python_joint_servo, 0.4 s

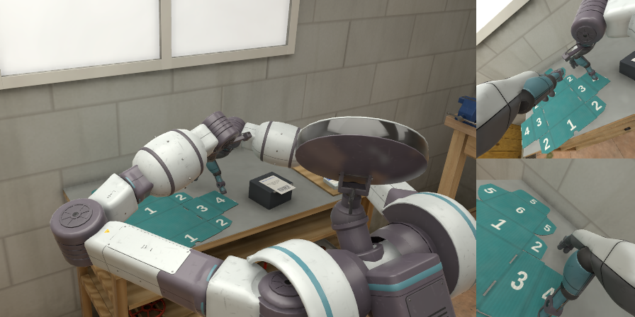R joints 115 32 -77 76 65 -69 32, 945 -128 876, -11 -1 -99, 97 21 -11, 119, tips 21 -26 145, 30 138 149, 6 139 150. L joints 122 33 -73 112 59 -98 76, 734 19 1021, -3 -1 -100, -100 -7 3, 0, tips 83 -118 98, 33 -101 130, 7 -105 137. Torso joints 329. Base. Camera -423 693 1784, 73 -51 -45, -55 -83 5
right.servo_j([2.000, 0.564, -1.348, 1.319, 1.136, -1.196, 0.556])
right.gripper.move(0.119)
right.move_thumb(0.021, -0.026, 0.145)
right.move_index(0.030, 0.138, 0.149)
right.move_middle(0.006, 0.139, 0.150)
left.servo_j([2.126, 0.581, -1.277, 1.962, 1.029, -1.715, 1.326])
left.gripper.move(0.000)
left.move_thumb(0.083, -0.118, 0.098)
left.move_index(0.033, -0.101, 0.130)
left.move_middle(0.007, -0.105, 0.137)
torso.move(0.329)
base.move(0.000, 0.000, 0.000)

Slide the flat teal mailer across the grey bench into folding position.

right.move_thumb(0.021, -0.017, 0.151)
right.move_index(0.030, 0.120, 0.155)
right.move_middle(0.006, 0.121, 0.154)
left.servo_j([2.076, 0.722, -1.274, 1.913, 1.018, -1.621, 1.212])
torso.move(0.328)
